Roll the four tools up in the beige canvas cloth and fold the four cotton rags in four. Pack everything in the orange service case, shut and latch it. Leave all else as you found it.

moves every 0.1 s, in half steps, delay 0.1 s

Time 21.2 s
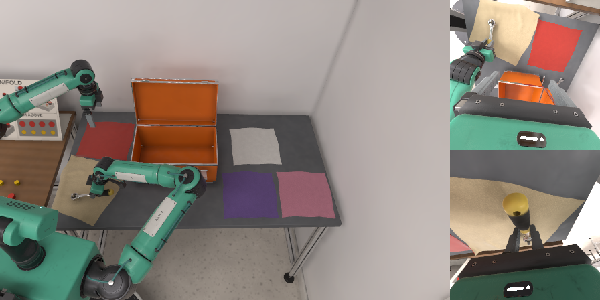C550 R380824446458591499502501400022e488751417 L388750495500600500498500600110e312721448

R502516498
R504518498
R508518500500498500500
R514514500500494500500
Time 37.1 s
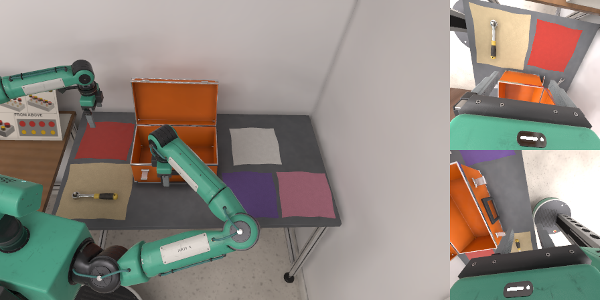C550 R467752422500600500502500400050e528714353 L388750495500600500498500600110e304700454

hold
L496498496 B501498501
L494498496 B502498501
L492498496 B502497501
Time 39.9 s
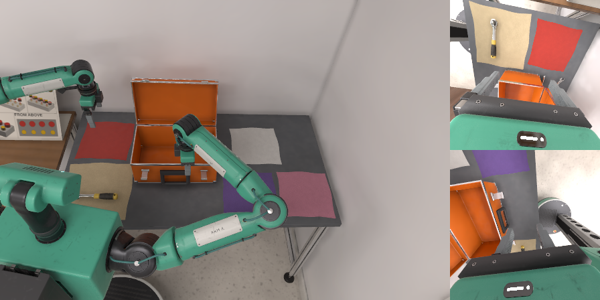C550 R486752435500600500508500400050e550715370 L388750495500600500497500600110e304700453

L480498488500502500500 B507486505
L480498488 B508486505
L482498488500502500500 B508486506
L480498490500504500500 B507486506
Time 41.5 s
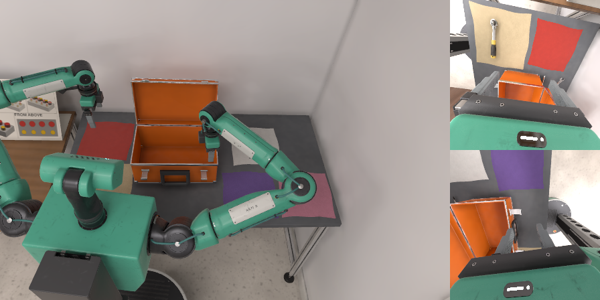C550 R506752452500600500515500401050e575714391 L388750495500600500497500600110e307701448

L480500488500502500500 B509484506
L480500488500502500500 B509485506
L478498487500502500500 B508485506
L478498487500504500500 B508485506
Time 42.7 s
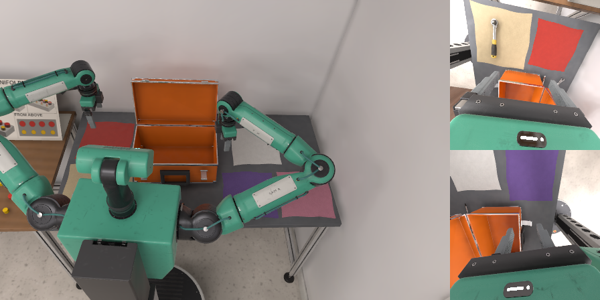C550 R521752466500600500521500402050e593714409 L389750495500600500497500600110e312706442

L480498488 B508487505
L482498488500502500500 B507487505
L482498488 B507487505
L484498488500502500500 B507487505
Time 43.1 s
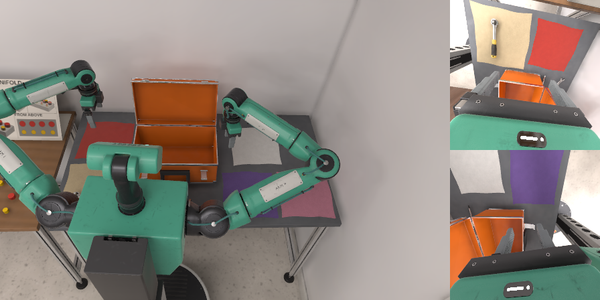C550 R525752470500600500522500403050e598714415 L389750495500600500497500600110e313707441

L484498490 B507487505
L484500490500502500500 B507488505
L484500490 B506489505
L484498490500502500500e492498488 B506489504
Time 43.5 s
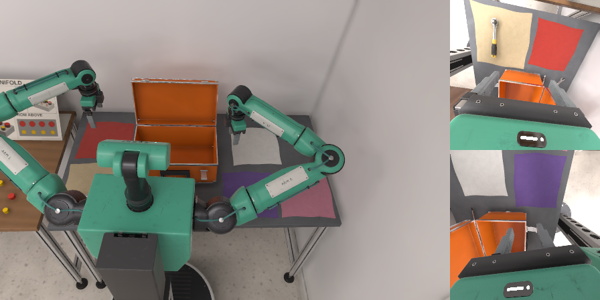C550 R529752474500600500524500403050e603714420 L389750495500600500497500600110e315709439

L484498488 B506489504
L486498490500502500500 B506489505
L488498492 B506490504
L486498492 B506490504
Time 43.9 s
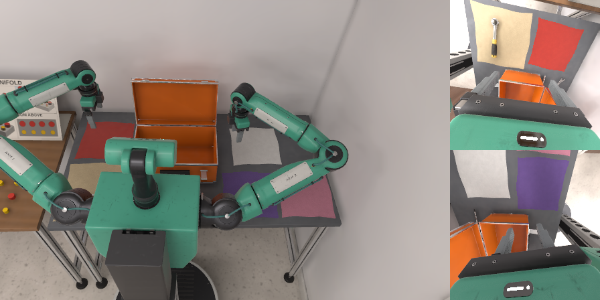C550 R533752478500600500525500403050e608714425 L389750494500600500497500600110e317709437

L486500490500502500500 B505490504
L488500490 B505491504
L490496490 B505492503
L488498492 B504492503
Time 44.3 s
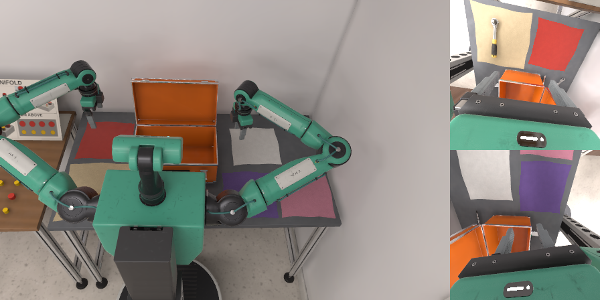C550 R536752481500600500526500404050e611714429 L389750494500600500497500600110e318710435

L488500494500502500500 B504492503
L490498492 B504493503
L492498492 B504493503
L492500494 B503494502
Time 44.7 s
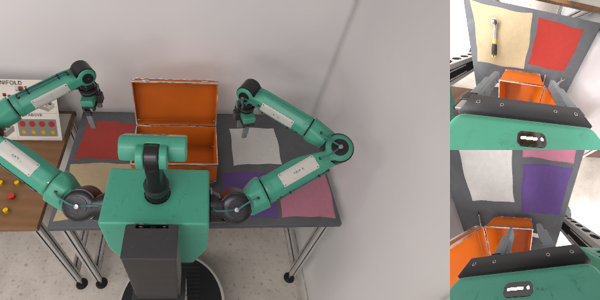C550 R538752484500600500527500404050e614714432 L389750494500600500497500600110e320712434

L492498494 B503494502
L492498494500502500500 B503495502
L494498494 B503495502
L494500496 B502496502
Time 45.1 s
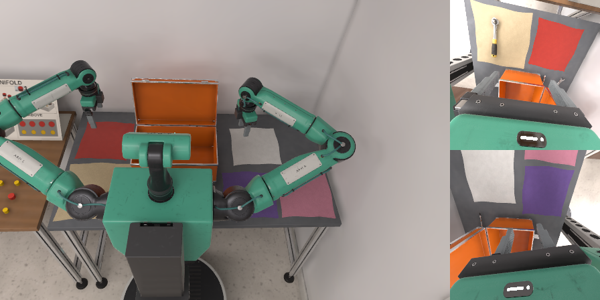C550 R540752486500600500528500404050e616714435 L389750494500600500497500600110e321712433

L496498496 B502496502
L496498494 B502497501
L496498494 B502498501
B501498501
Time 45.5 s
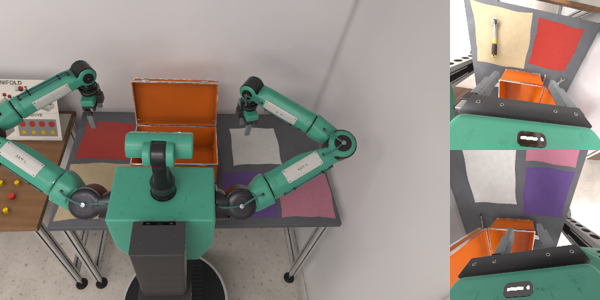C550 R541752487500600500529500404050e618714437 L389750494500600500497500600110e321713433

hold
L498498496 B500499500
hold
hold
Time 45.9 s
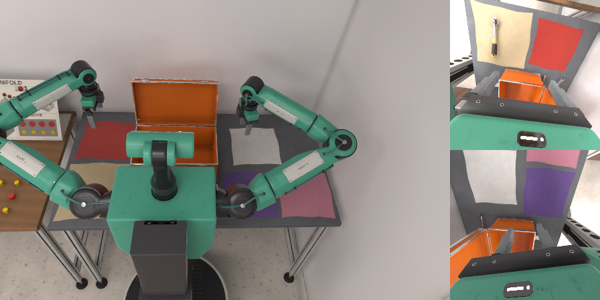C550 R541752487500600500529500404050e618714437 L389750494500600500497500600110e322713432

hold
R498504506500500502500 L502504504500500498500
R498512516500502506500 L504510512500500494494
R495524534498504512500 L507518524500500490500
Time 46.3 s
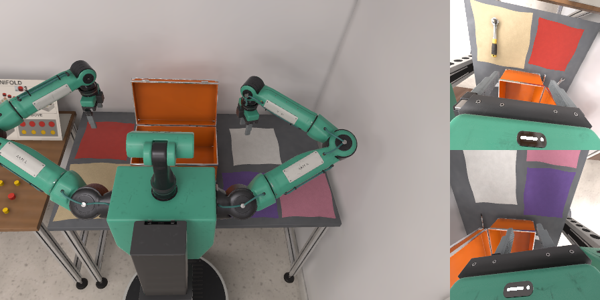C550 R541752488499600500529500404050e618715437 L389750495501600500497500600110e322713432

R491534550498506518500 L511526534500500484490
R488544566497508522500 L515536546500500480500
R488550574497508524503e493520526 L515544556503500476493
R488552576497508526500 L517548560503500474500
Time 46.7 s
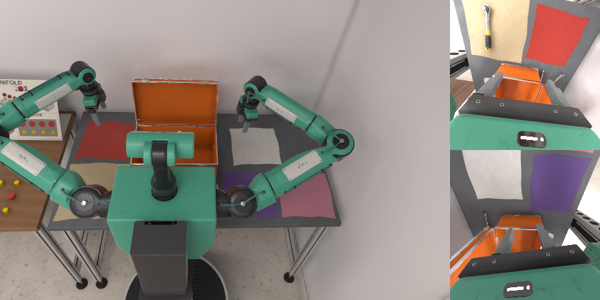C550 R539760499487599498524502403050e618719441 L392756503512599499497501600095e322717436

R488550576497508526500 L517548560503500472491
R488548576497508526500 L519546562503500472500
R488548576497508526500 L519546564503500474493e513526534
R488550576497508524500 L519546562503500474500e515528536
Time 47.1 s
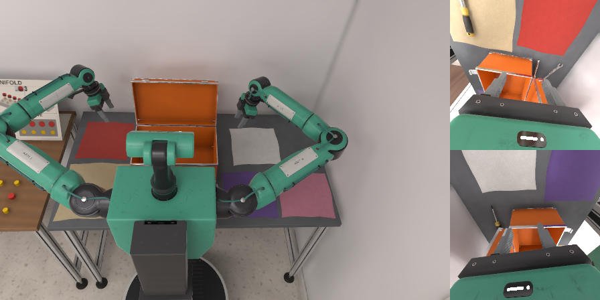C550 R537772516468595497518503402053e616725448 L395767517532595500497501600079e323724441

R488550576497510524500 L517546560503500472492e515532536
R486548578497510526500 L517544560503500472500
R488548578497508526503 L517544560503500474492
R488550578497508526500e467540549 L517544560501500474500
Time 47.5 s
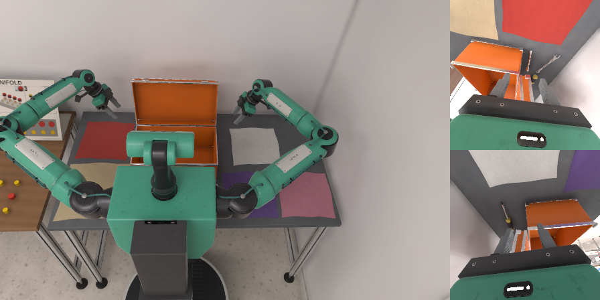C550 R534783534450587497510502401053e612732456 L399778531551586501498500600064e326731449

R488548576497508526500e463538549 L515542558501500474495
R490542568497508524500 L513538550503500478500
R491534556498508520500 L511528540502500482500
R493522538500506514500 L507516524502500488500
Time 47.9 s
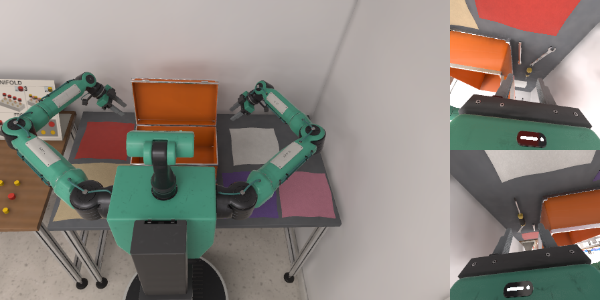C550 R532794551435576497504501400056e604740466 L403787545566575501499500600051e331740457

R496512520500504508500 L504508512502498494500
R498502506 L502502502
L502498498500500500500
L500498498
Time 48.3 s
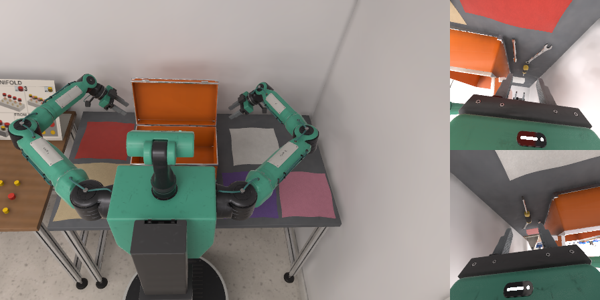C550 R531798557429571499501500400056e601745470 L404790549571571502498500600051e333744460

hold
hold
R500498498
R502498498 L502496496
hold
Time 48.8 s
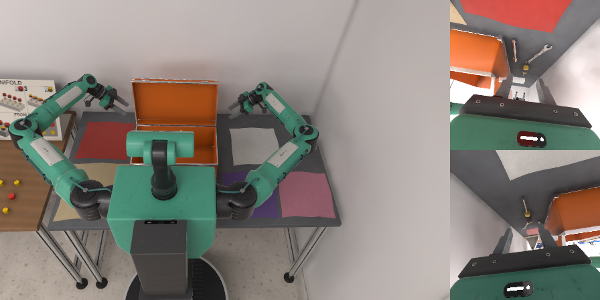C550 R531798557429571499501500400056e601745470 L404790549570571501498500600051e333744460

R502498498 L502496498
hold
hold
hold
L504506494500500498497
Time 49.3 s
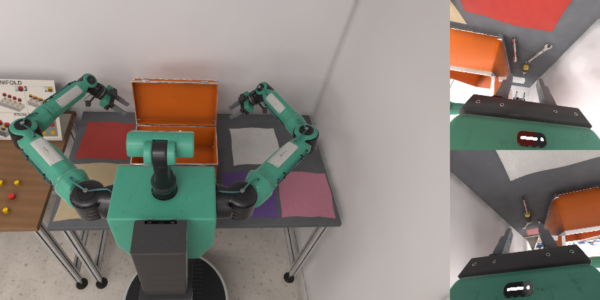C550 R531798557429571499501500400056e601745470 L404790549570571501498500600051e333743460

L508514492500500496500
L516524486500498494496
L522536483500498490494
L529548477500498488500e498530498
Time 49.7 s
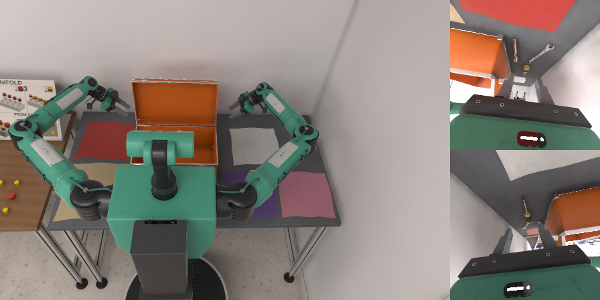C550 R531798557429571499501500400056e601745470 L406793548572569502498500600046e332746459

L533558473502496486496e494534492
L537562471502496484500
L539562471500498484497
R500496498 L537556475500498488500
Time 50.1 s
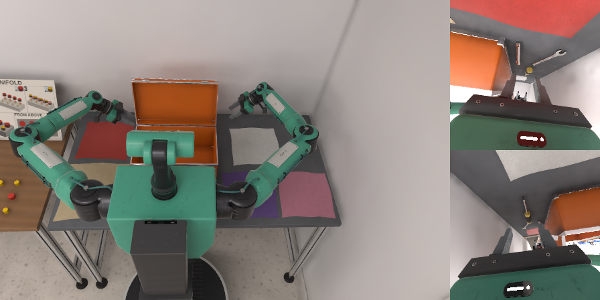C550 R531798557429571499501500400056e601745470 L414806542579561504496500600038e331754457

L535554477500498490500
L532548481500498492500
L532544485500498494500e512546502
L528532491
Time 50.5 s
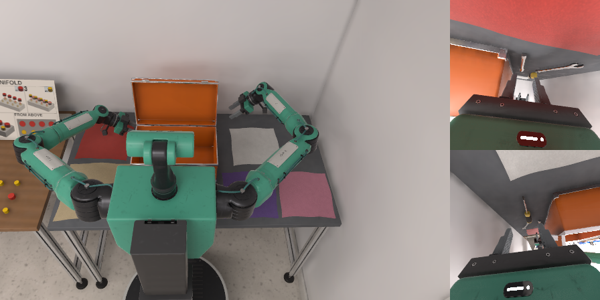C550 R531798557429571499501500400056e601745470 L421818538584554505494500600035e331763456

L520524492
L514514496
L508508496
hold
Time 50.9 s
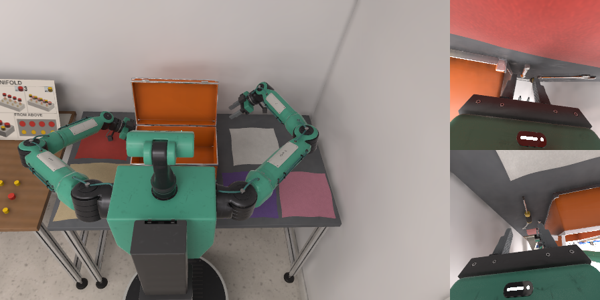C550 R531798557429571499501500400056e601745470 L426824537585553505494500600035e333768457

hold
L500498498
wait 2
L504500498
L508504498
L512510498
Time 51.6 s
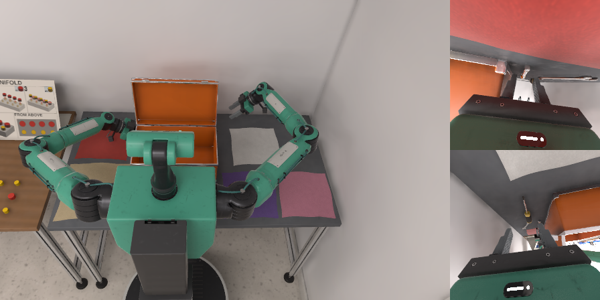C550 R531798557429571499501500400056e601745470 L427825536585553505494500600035e333768457

L518512498
L522512499
L520512500
L514510500
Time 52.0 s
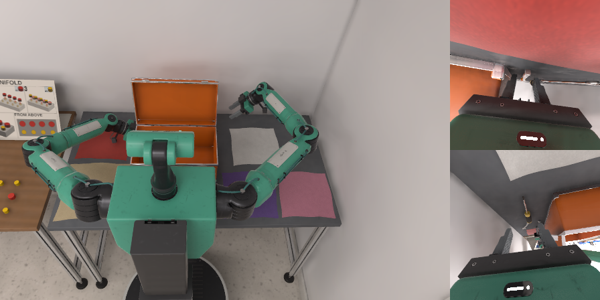C550 R531798557429571499501500400056e601745470 L431828537585553505494500600035e335770459

L510506498
hold
hold
hold
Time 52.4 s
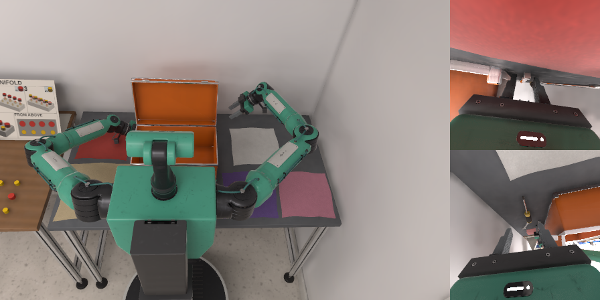C550 R531798557429571499501500400056e601745470 L433829537585553506494500600035e337771459

L502500496500502500465
hold
hold
L502500498
hold
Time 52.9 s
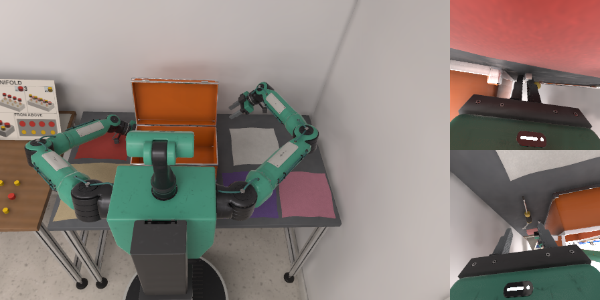C550 R531798557429571499501500400056e601745470 L433829537585553505495500600010e337771460

hold
L500496498
L498492498
L492480500
L486470500
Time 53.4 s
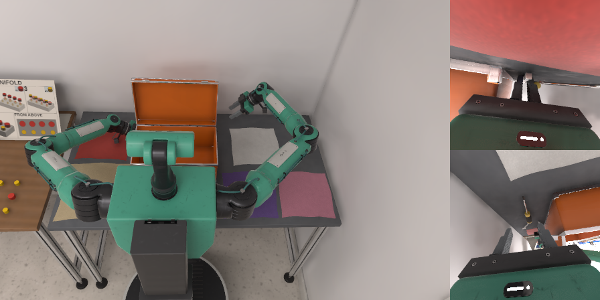C550 R531798557429571499501500400056e601745470 L433829537584553505495500600010e337771460

L480466500
L476466497
L468468499
L460468499
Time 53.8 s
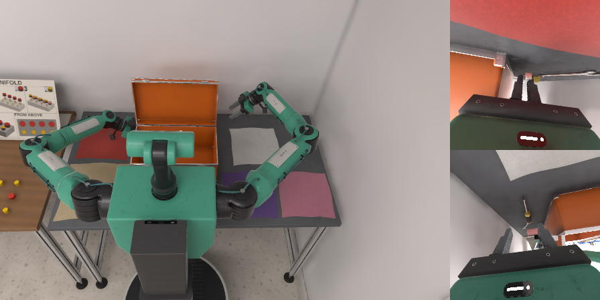C550 R531798557429571499501500400056e601745470 L428822537584553505494500600010e334768458

L460468499e486480490
L464470499
L474478499
L484486500
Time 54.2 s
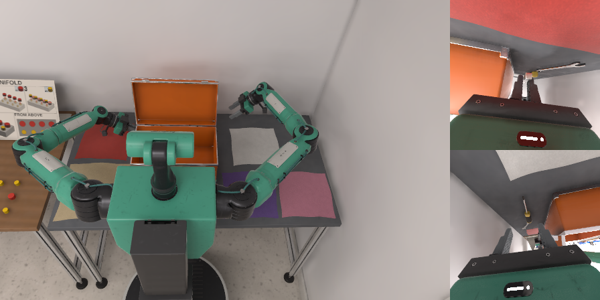C550 R531798557429571499501500400056e601745470 L420816537584553505494500600010e330764454

L494494498
hold
hold
L490498498
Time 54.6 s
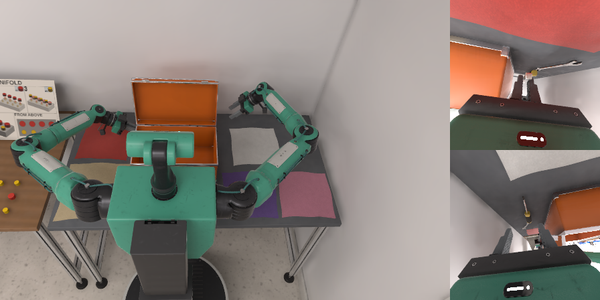C550 R531798557429571499501500400056e601745470 L418815537584553505494500600010e329763454

L480496496
L462494495
L444494495500502498500
L428494496
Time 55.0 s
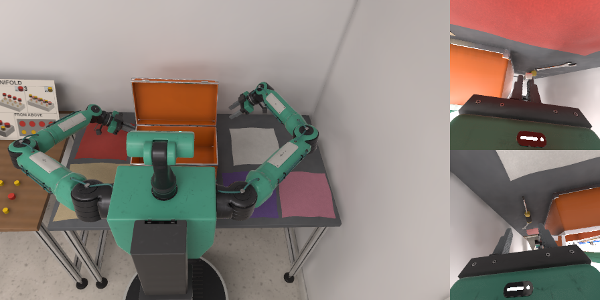C550 R531798557429571499501500400056e601745470 L412814537585553505495500600010e328763452

L420492496500504500500
L416492492e488490486
L420492488500504500500
L426492478
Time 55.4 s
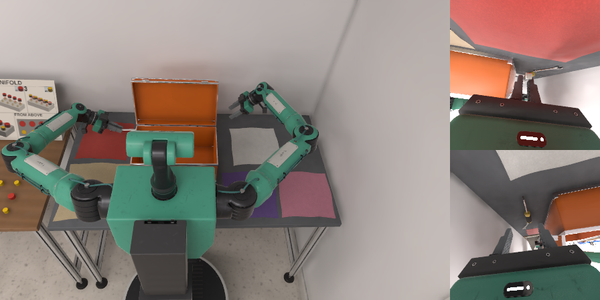C550 R531798557429571499501500400056e601745470 L394813536585553503497500600010e324762447

L441496463
L455498445
L468500429
L476502419500502500500
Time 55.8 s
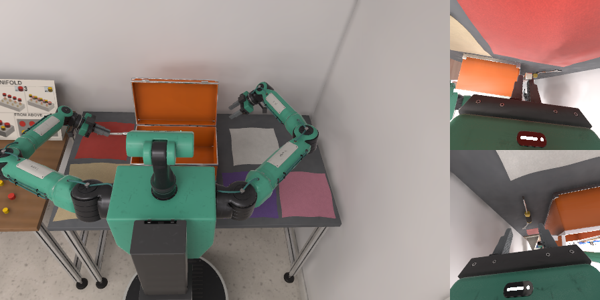C550 R531798557429571499501500400056e601745470 L382813527585553502498500600010e319761438

L480502418
L484504416e475482437
L488504416
L494506416
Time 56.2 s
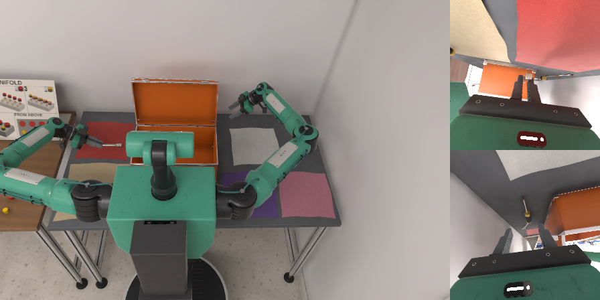C550 R531798557429571499501500400056e601745470 L377814509585553502498500600010e312758422

L496510414
L498508414
L498508414
L498510412
